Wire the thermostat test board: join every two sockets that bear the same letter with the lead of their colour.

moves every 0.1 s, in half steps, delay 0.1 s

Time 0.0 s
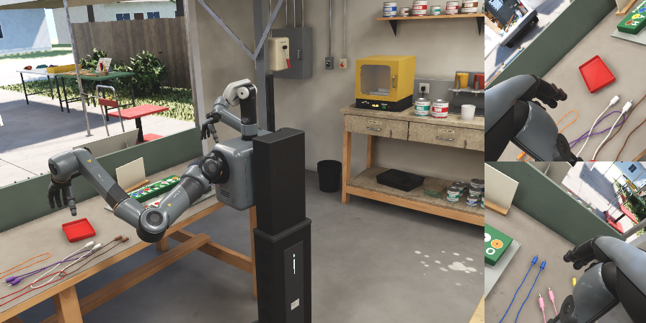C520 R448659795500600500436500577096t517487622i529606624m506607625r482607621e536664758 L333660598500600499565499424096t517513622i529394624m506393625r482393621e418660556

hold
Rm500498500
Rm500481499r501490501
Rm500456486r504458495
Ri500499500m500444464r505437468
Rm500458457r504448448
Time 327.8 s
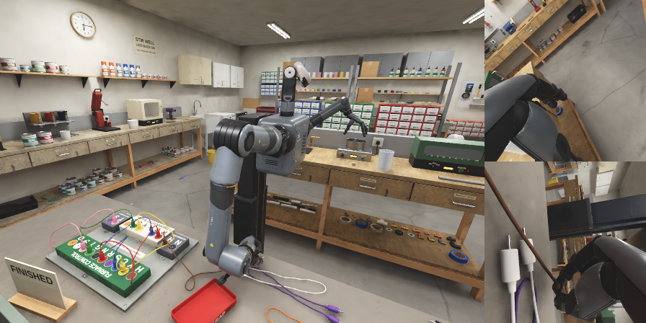C519 R522652413561573532475479595000t515534623i525558625m506544572r487540563e499534390 L689574612500600501411499546096t517513622i529394623m506393625r482393621e595573620

Rm500500497r500500497
Rm500500497r500500497
hold
Rm500500497r500501498
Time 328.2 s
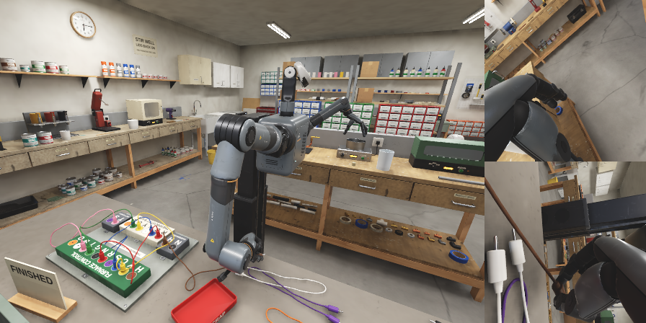C519 R522650413561572532475479595001t516534623i525559625m506544568r487540560e500532390 L689574612500600501411499546096t517513622i529394623m506393625r482393621e595573620

R498484501
R496460501t502507498m500500497r500501498
R475440494505494512500
R440434486509484532500
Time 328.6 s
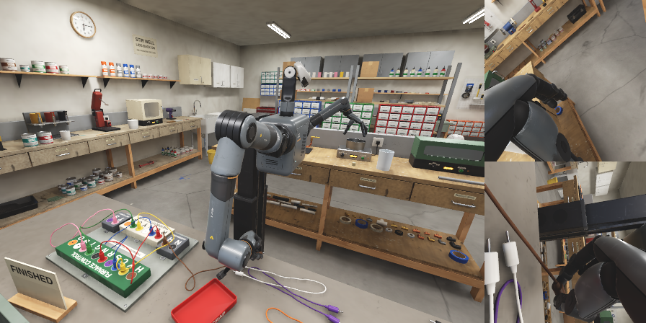C519 R521646413561572532475479595001t516534623i525559625m506544565r487541558e501528391 L689574612500600501411499546096t517513622i529394623m506393625r482393621e595573620

R410444481511476547500t502509497i499490496m500501499r500501500
R394460478508472555500t502511497i499488496
R387470478503472559500t502513496i499487495r500501500
R385474479494472561500t503515495i499486494
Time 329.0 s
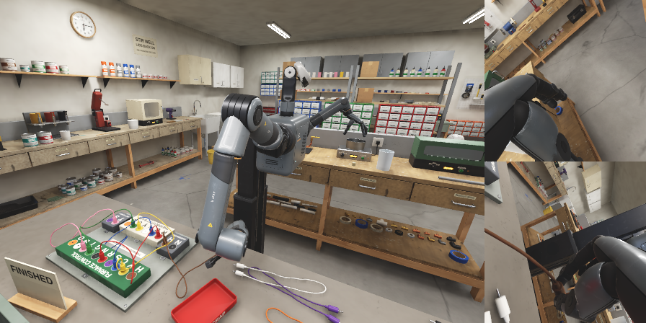C519 R503635410531585543469466589001t515534623i525558625m506545563r486542557e504519394 L689574613500600501411499546096t517513622i529394623m506393625r482393621e595573620

R384474481484470558500t504516494i499484493
R384474483477470556500t505517494i499484493
R386476484469470553500
R383476485462470549500
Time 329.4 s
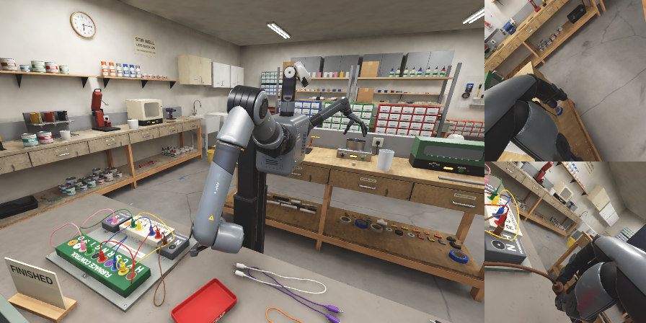C519 R477630405485592536467461586000t514535623i524558625m506545563r486543557e508514395 L689574612500600501411499546096t517513622i529394623m506393625r482393621e595573620

R381476486456470541500
R380476488450470533500
R378478490446470527500
R376480489442470520500
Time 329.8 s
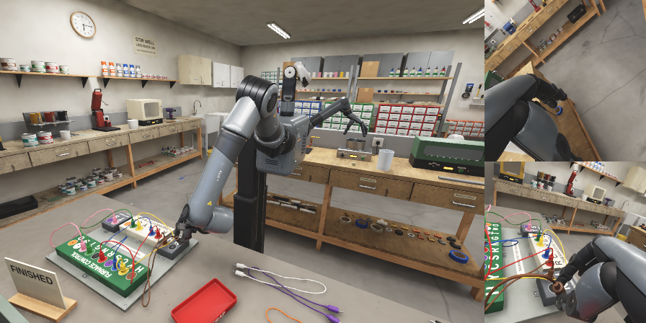C519 R451625401453588499458478588000t514535623i524558625m506545563r486543557e514509397 L689574612500600501411499546096t517513622i529394623m506393625r482393621e595573620

R392488490448474511500
R425504494463480503500
R445516494475486501500e481536481
R451518495477488499500
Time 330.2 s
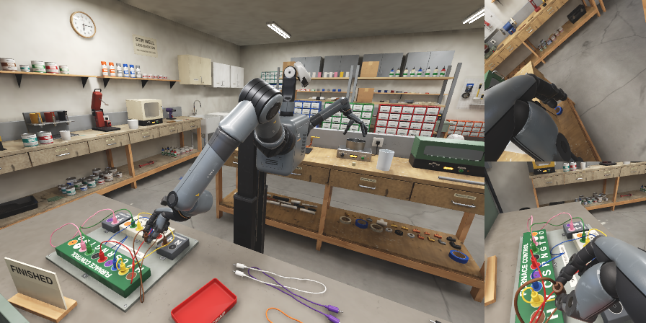C519 R429622398449577460443505582000t514535623i524558625m506545563r486543557e515513394 L689574613500600501411499546096t517513622i529394623m506393625r482393621e595573620

R453522496477490499500
R467546498484494499500
R486574498492496500500
R496574499
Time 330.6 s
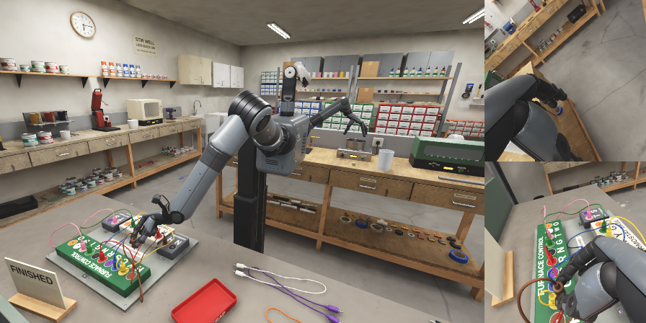C519 R420628396453570447438517577000t514535623i524558625m506545563r486543557e507521392 L689574613500600501411499546096t517513622i529394623m506393625r482393621e595573620

R500558500
R502532501t505514496i499485494
R501512502t504509498i499490497
Rt503507499i499492498
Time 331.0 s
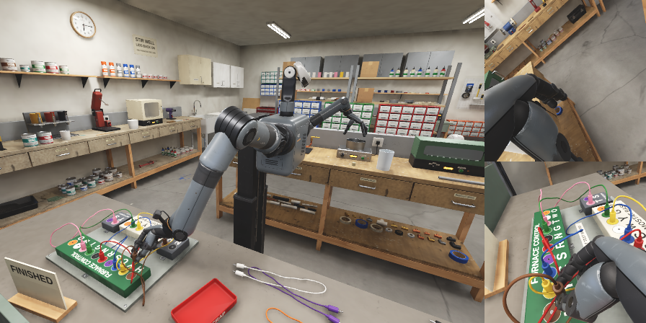C519 R419640396453570445438518576000t514535623i524558625m506545563r486543557e500529391 L689574612500600501411499546096t517513622i529394623m506393625r482393621e595573620

Ri499492497
R500500500t503509498i499491497
hold
hold
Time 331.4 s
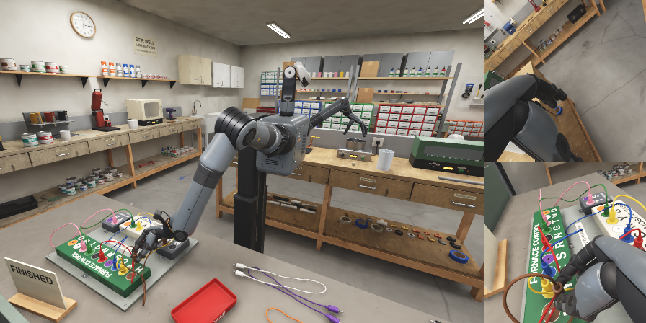C519 R419640396453570445438518576001t514534623i524558625m506545563r486543557e500529391 L689574613500600501411499546096t517513622i529394623m506393625r482393621e595573620

R499504498499500496500
R498510493500500492500
R497514489501500490500
R498516480500500492500
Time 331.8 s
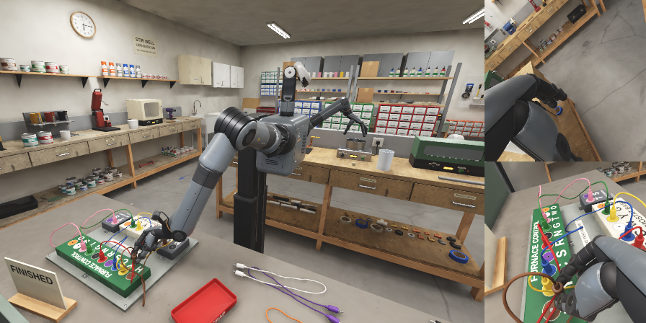C519 R419641396455571445438520576001t514534623i524558625m506545563r486543557e500530391 L689574613500600501411499546096t517513622i529394623m506393625r482393621e595573620

R497510474502500494500
R497504470
R495500469
R494500471
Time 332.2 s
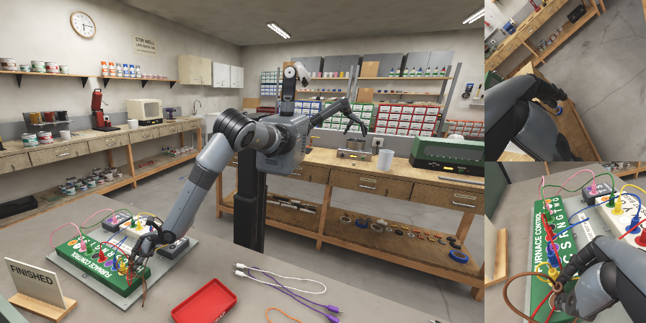C519 R419644390458573446439522576001t514534623i524558625m506545563r486543557e499530391 L689574612500600501411499546096t517513622i529394623m506393625r482393621e595573620

R492500470
R492500470
R493500475
R496500480
